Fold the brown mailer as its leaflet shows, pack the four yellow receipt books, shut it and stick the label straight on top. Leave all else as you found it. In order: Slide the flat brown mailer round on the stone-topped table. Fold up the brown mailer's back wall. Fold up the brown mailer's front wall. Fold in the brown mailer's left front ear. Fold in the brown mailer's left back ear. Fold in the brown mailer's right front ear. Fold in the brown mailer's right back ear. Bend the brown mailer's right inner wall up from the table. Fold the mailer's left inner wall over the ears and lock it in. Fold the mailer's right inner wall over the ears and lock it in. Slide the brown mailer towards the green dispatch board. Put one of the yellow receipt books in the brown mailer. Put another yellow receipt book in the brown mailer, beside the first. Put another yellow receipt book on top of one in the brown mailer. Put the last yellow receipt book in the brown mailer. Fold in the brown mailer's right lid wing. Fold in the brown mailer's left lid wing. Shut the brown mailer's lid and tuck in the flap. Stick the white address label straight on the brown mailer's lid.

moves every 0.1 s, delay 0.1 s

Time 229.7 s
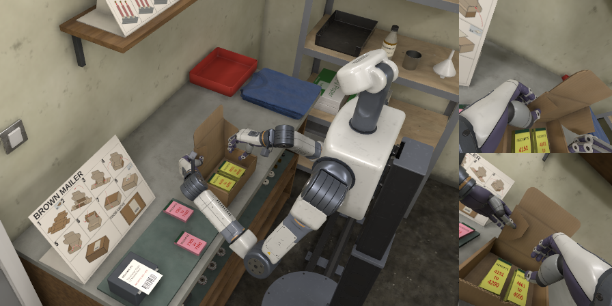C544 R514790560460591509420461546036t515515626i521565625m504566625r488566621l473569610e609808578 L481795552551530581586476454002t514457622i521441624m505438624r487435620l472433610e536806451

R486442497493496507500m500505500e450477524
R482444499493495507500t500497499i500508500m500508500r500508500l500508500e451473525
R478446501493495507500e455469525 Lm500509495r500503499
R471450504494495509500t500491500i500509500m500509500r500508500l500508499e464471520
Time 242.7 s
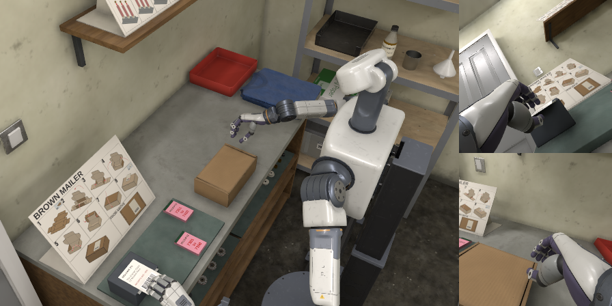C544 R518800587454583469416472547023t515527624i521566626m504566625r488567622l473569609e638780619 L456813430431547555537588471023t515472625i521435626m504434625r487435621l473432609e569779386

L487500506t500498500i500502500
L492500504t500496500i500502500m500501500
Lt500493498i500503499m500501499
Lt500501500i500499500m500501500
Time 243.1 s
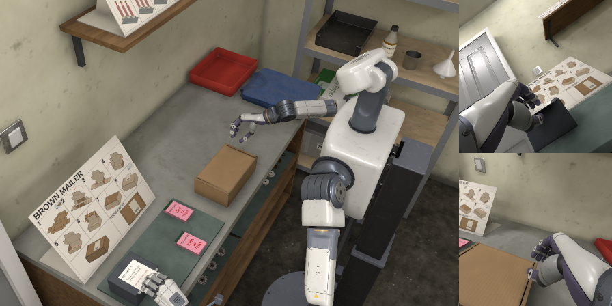C544 R518800587454583469416472547023t515527624i521566626m504566625r488567622l473569609e638780619 L452813431431547555537588471015t515467624i521438625m504436625r488436621l473434609e566780387

Lt500498500i500504500m500504500r500504500l500505500
Li500503501
Li500504500m500504500r500504500l500505500
Lt500497500i500505500m500504500r500504500l500505500
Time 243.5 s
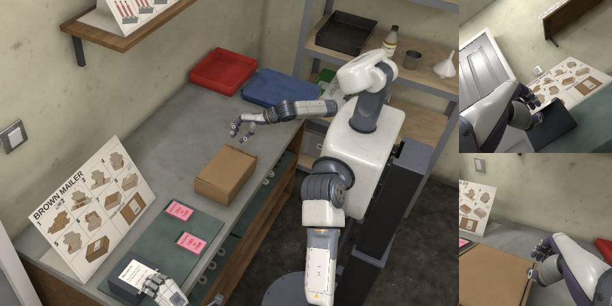C544 R518800587454583469416472547023t515527624i521566626m504566625r488567622l473569609e638780619 L452813431431547555537588471011t515466624i521441626m504439625r488440621l473438609e566780387

Li500505500m500504500r500504500l499505500
Lt500497500i500505500m500505500r500505500l500505500
Lt500497501i500505500m500505500r500505500l500505500
Lt500497500m500505500r500505500
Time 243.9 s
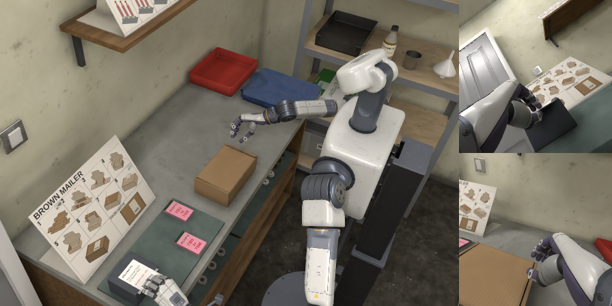C544 R518800587454583469416472547023t515527624i521566626m504566625r488567622l473569609e638780619 L452813431431547555537588471003t515463624i521446626m504446625r487446621l473445610e566780387

Lt500499500i500502499m499500500r500506500l500504500
Lt500495498i500504498m500500499
Lt501491496i500506497m500501498
Lt501489496
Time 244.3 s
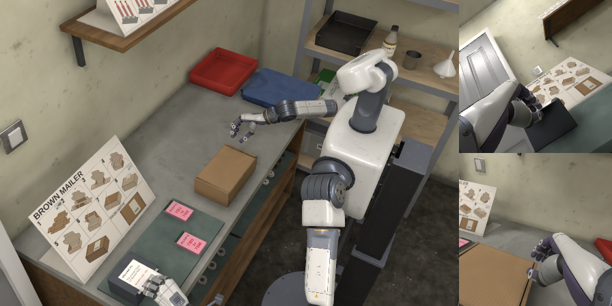C544 R518800587454583469416472547023t515527624i521566626m504566625r488567622l473569609e638780619 L452813431431547555537588471000t515462624i521448625m504447624r487450622l473449610e566780387

Li499507498m500502500r501503499l500501500
hold
hold
Lm500501499
L500501500500500499500
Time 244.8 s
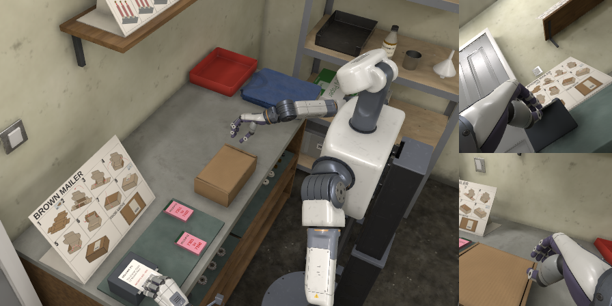C544 R518800587454583469416472547023t515527624i521566626m504566625r488567622l473569609e638780619 L452813431431547555537588471000t515462624i521448626m504448624r488450622l473450610e566780387

hold
hold
L498494501
L497486501
L495480502
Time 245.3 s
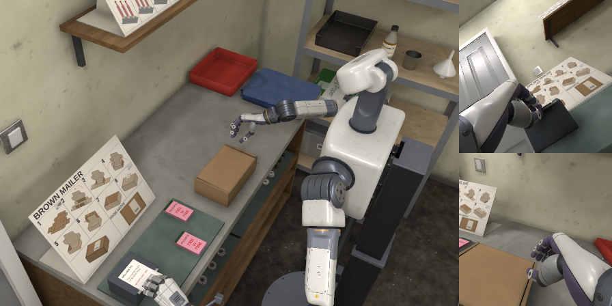C544 R518800587454583469416472547023t515527624i521566626m504566625r488567622l473569609e638780619 L452811431431547555537588471000t515461624i521449626m504448624r488451622l473450610e566780387

L494477503
L492473505
L489468507
L487467510t501493498m500502500l500501500
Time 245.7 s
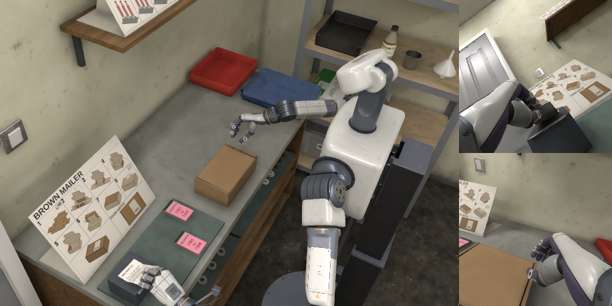C544 R518800587454583469416472547023t515527624i521566626m504566625r488567622l473569609e638780619 L449800433431548555537588471000t515460623i521449626m504447624r488453621l473450610e565775383

L486467515m500503499
L491472527
L496478536
L500488528
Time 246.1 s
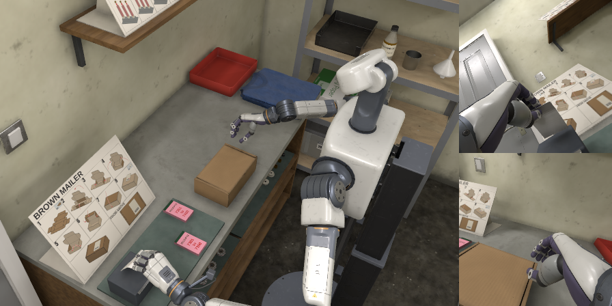C544 R518800587454583469416472547023t515527624i521566626m504566625r488567622l473569609e638780619 L445789443431548555537588470000t515460623i521449626m504448624r488453621l473451610e561773383

hold
hold
hold
hold
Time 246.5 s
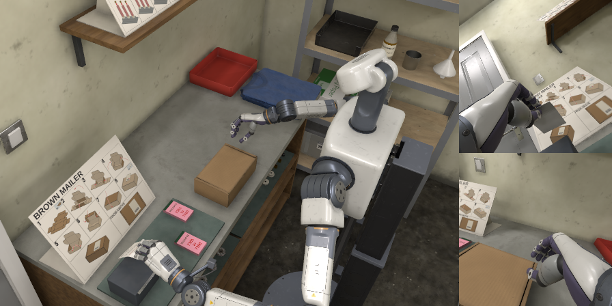C544 R518800587454583469416472547023t515527624i521566626m504566625r488567622l473569609e638780619 L445788446431547555537588471000t515460623i521449626m504448624r488453621l473451610e561774383

hold
L512499521498498498500
L523499542497496495500
L531499555496495493500
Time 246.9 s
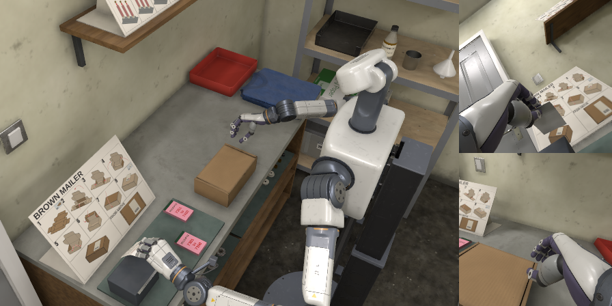C544 R518800587454583469416472547023t515527624i521566626m504566625r488567622l473569609e638780619 L450788453431551552541586470000t515460623i521449626m504448624r488453621l473451610e564777385

L531498555496495493500i500507497m501504498
L530498554496496494500
L529499554496496494500
L528499554496496494500e505531531
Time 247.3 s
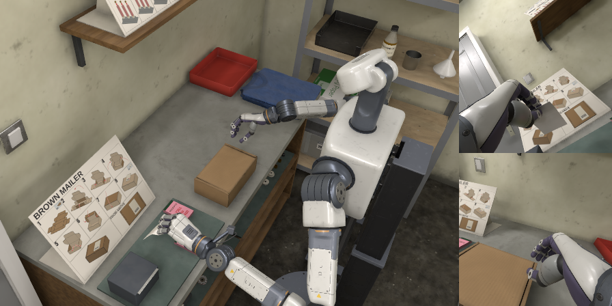C544 R518800587454583469416472547023t515527624i521566626m504566625r488567622l473569609e638780619 L462788474433559544550581468000t516460624i522449625m505448624r488453621l473451610e570787393

L528499554497496495500e503532536
L529499554497497496500e503533542
L528500554498497496500e504533548
L528500555498498496500e506531555
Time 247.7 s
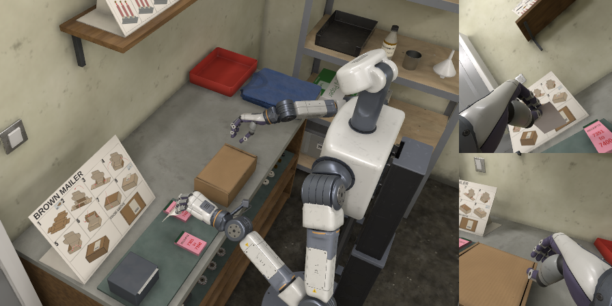C544 R518800587454583469416472547023t515527624i521566626m504566625r488567622l473569609e638780619 L474788494434565538556576467000t516460624i522449625m505448624r488453621l473451610e572801410

L527499556498498496500e509528560
L527498555498498497500e511523561
L527498555499498497500e504516553
L527498556499498498500e494512544
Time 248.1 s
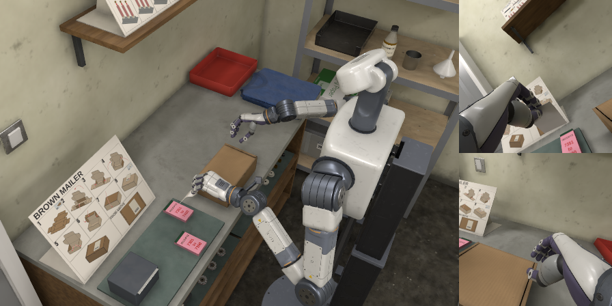C544 R518800587454583469416472547023t515527624i521566626m504566625r488567622l473569609e638780619 L485787516436569534561573467000t516460624i522449625m505448624r488453621l473451610e577810433

L526498556499498498500e484508537
L526498555499498498500e478506535
L526498554e473504533
L526498553e469502530
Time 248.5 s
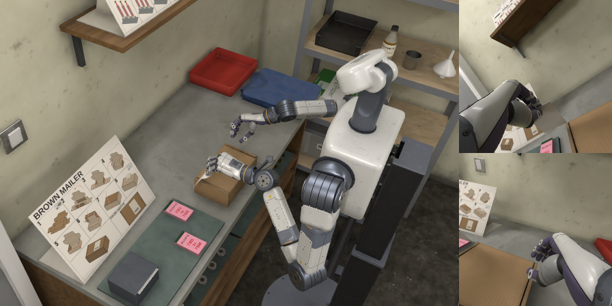C544 R518800587454583469416472547023t515527624i521566626m504566625r488567622l473569609e638780619 L495787534437571532563571468000t516460624i522449625m505448624r488453621l473451610e572812444

L525500549501501501500t501493498i499506498m500505497e466499526
L523503544502502503500e466497519
L521508540502504505500e477497513
L521511538504507508500e489498508
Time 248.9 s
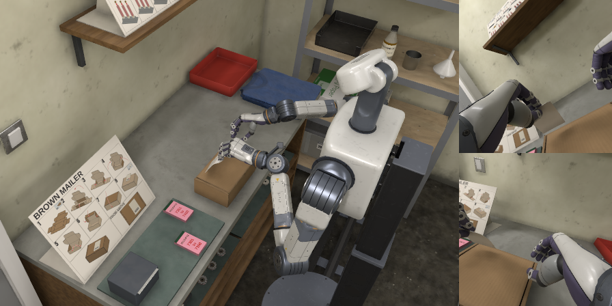C544 R518800587454583469416472547023t515527624i521566626m504566625r488567622l473569609e638780619 L505787553435568533561573469000t516460624i522449626m504449624r488453621l473451610e560812455

L521514534506509510500e497500502
L517518521508510511500e497500487
L513520507509510511500e494499475
L511521497508509509500
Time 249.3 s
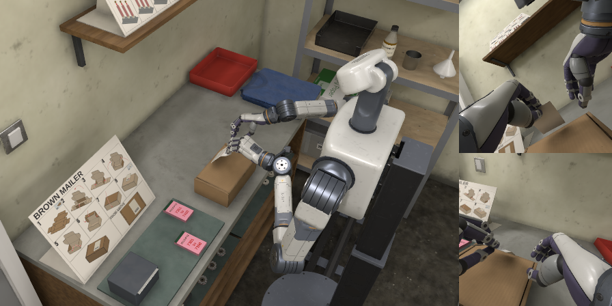C544 R518800588454583468416472547023t515527624i521566626m504566625r488567622l473569609e638780619 L513792564431556546547583469000t516460624i522449626m504449624r488453621l473451610e557812456

L511520494506506506500
L510518494504503503500
L510517495
L509517495
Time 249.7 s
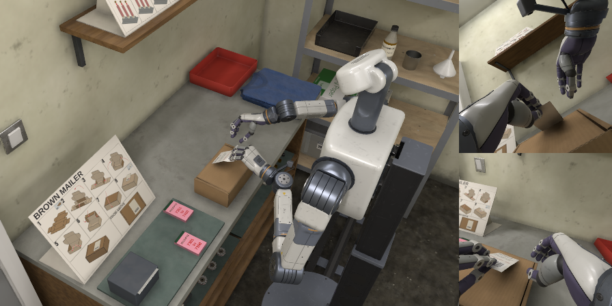C544 R518800587454583469416472547023t515527624i521566626m504566625r488567622l473569609e638780619 L517799562431547555538588473000t516460624i522449626m504449624r488453621l473451610e556812447

L509518495
L507518496
L506518497e508500496
L504516498e508500497
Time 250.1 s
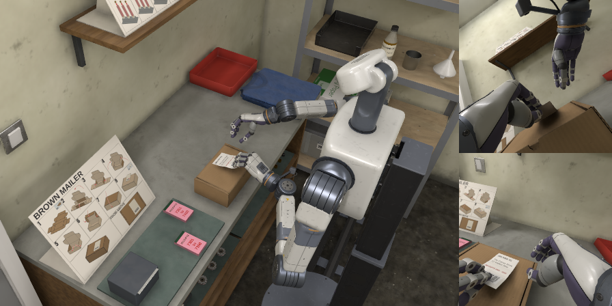C544 R518800587454583469416472547023t515527624i521566626m504566625r488567622l473569609e638780619 L520807561431547555538588473000t516460624i522449626m504449624r488453621l473451610e558812444

L503513499
L501507499
R500500500 L501503500
L500501500
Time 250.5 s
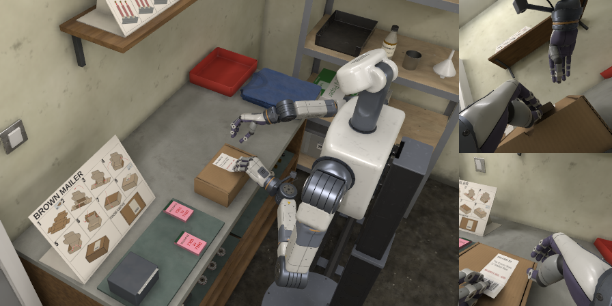C544 R518800587454583469416472547023t515527624i521566626m504566625r488567622l473569609e638780619 L521811560431547555538588473000t516460624i522449626m504449624r488452621l473451610e560812443

hold
hold
R486504484503502493500
R473508467507503486500
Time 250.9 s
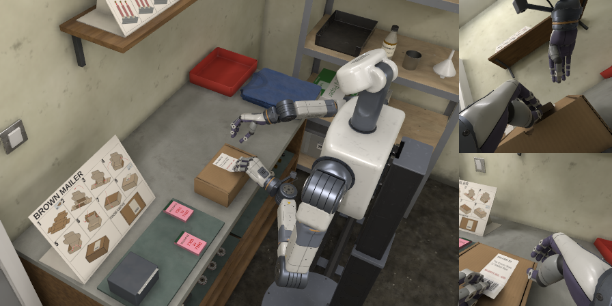C544 R517800586456585470416473547023t515527624i521566626m504566625r488567622l473569609e636781618 L521811560431547555538588473000t516461624i522449626m504449624r488452621l473451610e560812443

R466512455510504481500
R470516458512504480500e421519471
R480519466512503483500
R489519476512502486500
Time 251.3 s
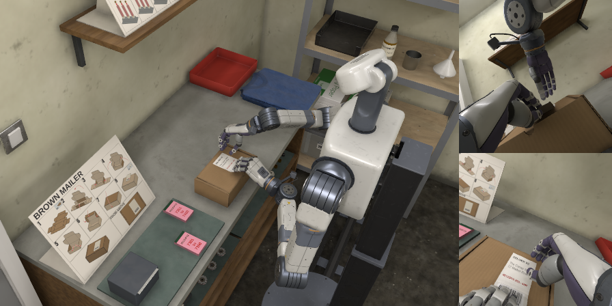C544 R506806571478596484414488549023t515527624i521566626m504566625r488567622l473569609e606790608 L521811560431547555538588473000t516461624i522449626m504449623r488452621l473451610e560812443

R496517487
R498514495503500497500
R500513500
R500511501
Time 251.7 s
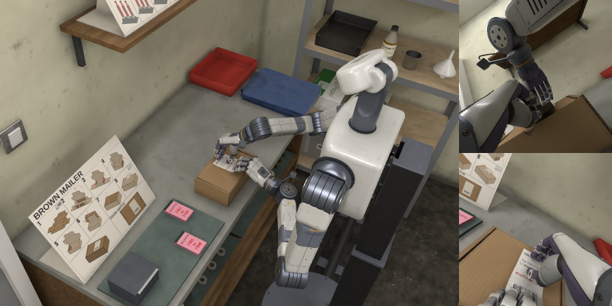C544 R505812568485598490413491549024t515527624i521566626m504566625r488567622l473569609e601791604 L521811560431547555538588473000t516461624i522449625m504449623r488452622l473451610e560812443

L500498500
R500510501t500500501 L500495500t500494498i499504499m500502499
L499494501t500498500i500501500m500501500
L500494500t500501500i500499500m500499500r500499500l500499500
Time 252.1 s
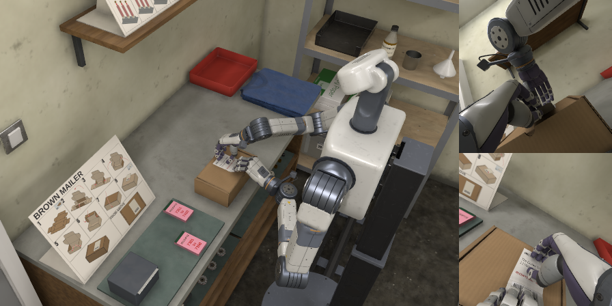C544 R505812568485598490413492549023t515528624i521566626m504566625r488567622l473569609e601792604 L521810560431547555538588473000t516462624i521450626m504450623r488452621l473451610e560812443

L500495500t500502500i500497500m500496500r500496500l500497500
L500496500t500503499i500494500m500494500r500494500l500495500
Lt499507499i500484501m500489502r500487501l499484500
Rt500498501 L501498500t499507499m500490502r500490500l499484500
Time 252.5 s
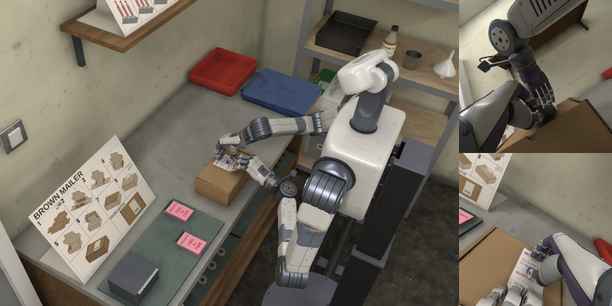C544 R505812568485598490413492549022t515529624i521566626m504566625r488567622l473569609e601792604 L521809560431547555538588473007t516468625i521448626m504445623r488448621l473447609e560812443

L502498499t499506498r500491500l500490500
L503499498r500494500l500496500
L506499497i500499499m500499500
Rt499498501 L509498496t498498499
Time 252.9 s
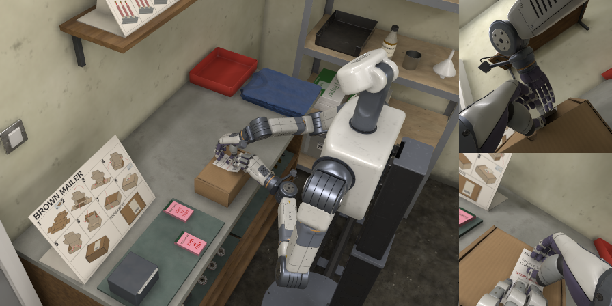C544 R505812568485598490413492549023t516528624i521566626m504566625r488567622l473569609e601792604 L521808560431546555538589473026t516476624i521436626m504436625r488436622l472433610e560812443

L511498495t498497499
L513498494
L514498493t499495499
L512498494
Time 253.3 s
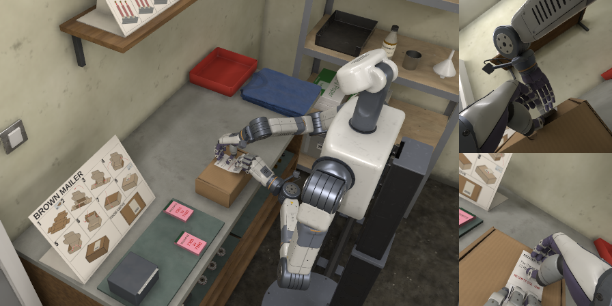C544 R505811568485598490413492549026t515525625i521566626m504566625r488567622l473569609e601792604 L524808558430546555538589474025t513476624i521435625m504436625r488435622l472433610e562812441

L508498497t501495499
L504499498t501496500
Rt499501501 Lt501498501
Rt498501500
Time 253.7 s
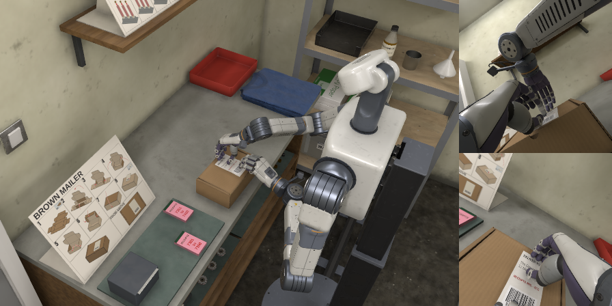C544 R505811568485598490413492549025t515526625i521566626m504566625r488567622l473569609e601792604 L527807557431546555538589473020t514470624i521435625m504436625r488435622l472433610e563812440

Rt498502500
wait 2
L496502502
Rt499503500 L496502503
Rt498503499
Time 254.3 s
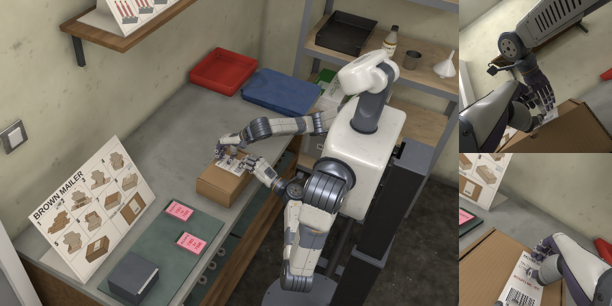C544 R505811568485598490413492549024t515526625i521566626m504566625r488567622l473569609e601792604 L526808557431546555538589473020t515470624i521435625m504436625r488435622l472433610e563812440

hold
L498501501
hold
Rt498504500 L499500496499500499500t500503500i500498500m500497500r500498500l500498500
L501496479496500497500
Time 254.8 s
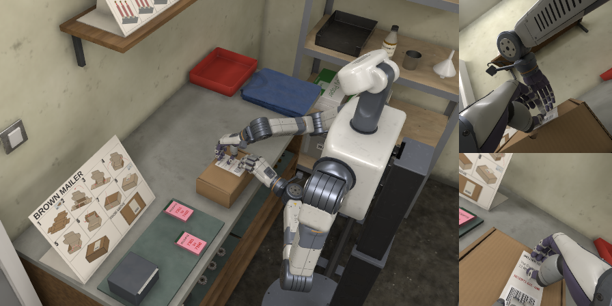C544 R505812567485598489413492549024t515527624i521566626m504566625r488567622l473569609e601792604 L526807557431547555538588473021t515471624i521435625m504436625r488434622l472432610e563812440

R499509502 L502492461494501496500t500505500i500496500m500495500r500496500l500496500
R501502501501501500500 L497490450494502494500
R504494499501502500500t498504499 L488490449494502493500t500505500i500495500m500495500r500495500l500495500e490480446
R510490495 L478490452496503491500e480475448
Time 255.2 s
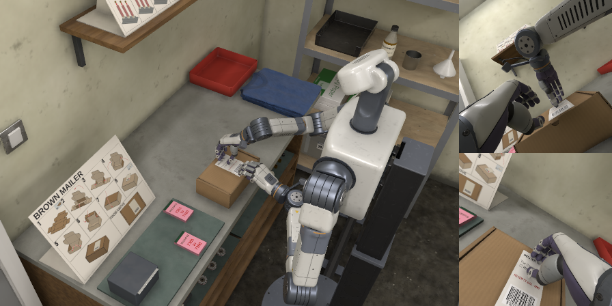C544 R506811567486598490414492550021t514530624i521566626m504566625r488567622l473569609e600792604 L525804539436556552544583465031t515476624i521431625m504430625r488430622l472428610e562806422

R518490490500502501500t501499500 L471489454497504490500t500506500i500494500m500495500r500494500l500494500e472470450
R526495486t501497500 L466490456499504488500e465463450
R526499486 L462490460500505486500t500506500i500495500m500495500r500495500l500495500
R519505490t501498500 L456492465501505485500
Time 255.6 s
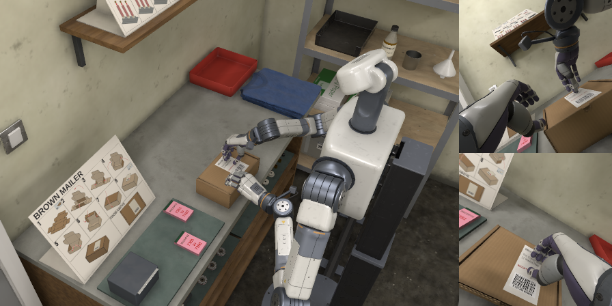C544 R513808563485598491415491552022t514529624i521566626m504566625r488567622l473569609e602793603 L514801524447565554552575461041t515481624i521425625m504425625r488424622l472422610e553797407

R511510494 L457494472501505486500
R505512497 L471496484500503491500
R502511499
R501509500 L499500499
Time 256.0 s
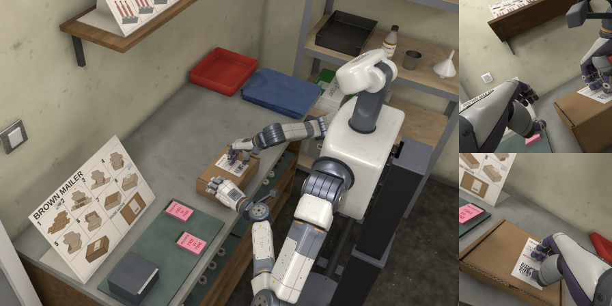C544 R517812561485598491415492551023t515528624i521566626m504566625r488567622l473569609e607795602 L501799515461573557561566457047t514484624i521423625m504423625r488422622l472420610e537779394

R501506500
hold
hold
hold
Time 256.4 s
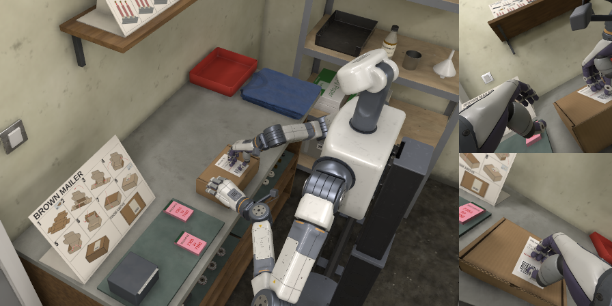C544 R517812561484598491415491551023t515528624i521566626m504566625r488567622l473569609e607795602 L501799515461572557561567457047t514484624i521423625m504423625r488422622l472420610e538779394

Rt500499501
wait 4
Rt499498501
L500500500
Rt499497501
L500500500
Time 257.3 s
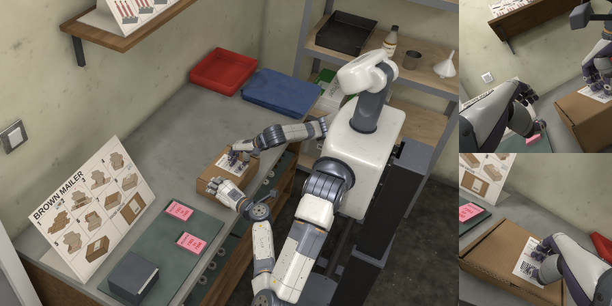C544 R517812560484598490415492551022t515529625i521566626m504566625r488567622l473569609e607795602 L501799515461572557561567457047t514484624i521423625m504423625r488422622l472420610e538779394

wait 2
R500487502t500496500m500501500e494494506 L491498494500501497500t501505500i500494500m500494500r500494500l500494500
R502468506499499501500t500492500i500503500m500504500r500503500l500503500 L483495487499502494500
R505456516498497504500t500495500 L478493482499502493500t500510500i500490500m500490500r500490500l501493499
R512460527496496506500t500496500i500505500m500505500r500505500l500505500 L479493481499502493500t500505500i500496500m500496500r500496500l500497499
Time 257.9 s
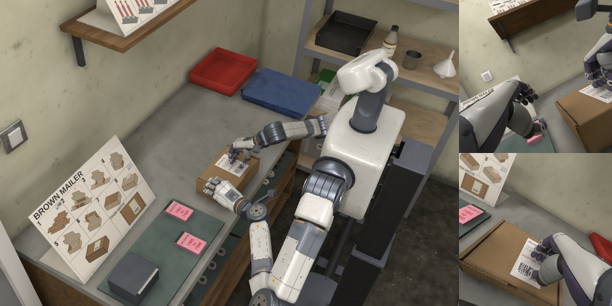C544 R518805562484598489414491551029t515524625i521567626m504568625r488568622l473570609e606792606 L497798512465575556564563456057t515489624i521417625m504417625r488417622l472414610e534770390

R517468538495494508500t500497500i500505500m500505500r500505500l500505500 L480492481498502493500t500510500i500490500m500490500r500490500l500493498
R521477543494494509500t500497500i500505500m500504500r500505500l500505500 L482492484498502493500t500508500
R521484546493493510500t500495500i500506500m500506500r500506500l500506500 L488495490t500506500
R521489548492493510500m500504500 L494499495l500498499
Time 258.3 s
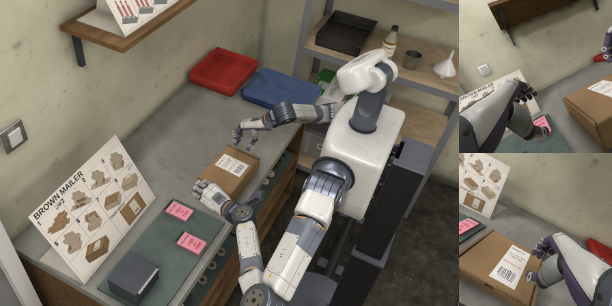C544 R524793576474595482412485545039t515520625i521574626m504574625r488574622l473576609e626782618 L490795505474579556568556453078t515499624i521407625m504407625r488406622l472407608e529756385

R522493549493493510500t500492500i500507500m500507500r500507500l500507500 Ll500498499
R521496546493493510500l500505500e566438522 L500500500l500499500
R514498530495495507500m500504500e542453514 Ll500499500
R505499513
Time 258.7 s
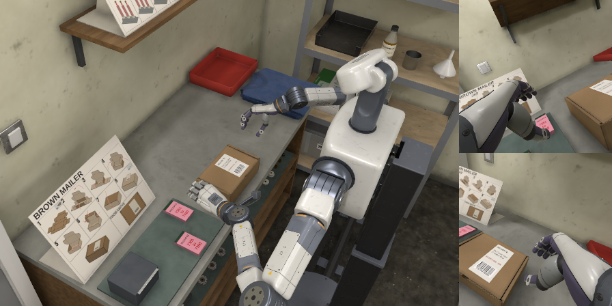C544 R533790593465589470410477538053t515512625i521581626m504581625r488581622l473584609e651761626 L489795505474579556568556453080t515500624i521406625m504406625r488405622l472405607e529756385

hold
hold
hold
L501500500
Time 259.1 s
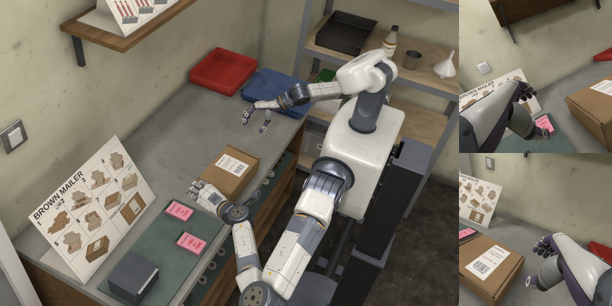C544 R533790595464588469410476538055t515512625i521581626m504582625r488582622l473584609e652760626 L489795505474579556568556453080t515500624i521406625m504406625r488405622l472405607e529756385

hold
hold
hold
hold
